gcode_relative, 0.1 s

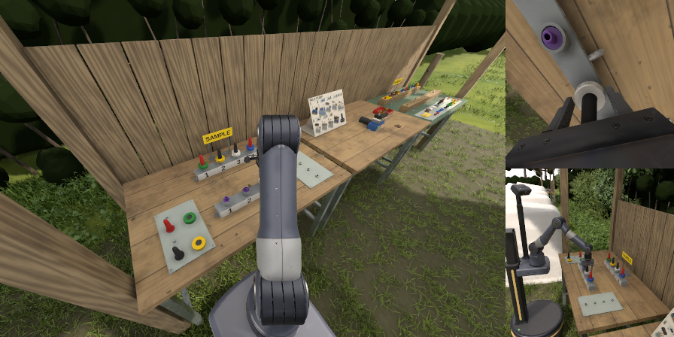R 500 -280 944, -1 0 -100, 98 -22 -1, 63. Base. Camera 11 107 1579, 62 -41 -67, -55 -84 0

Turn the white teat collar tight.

G91 G1 X0.2 Y-1.1 Z-0.4 A0.0 B0.1 C-3.3 S45.7
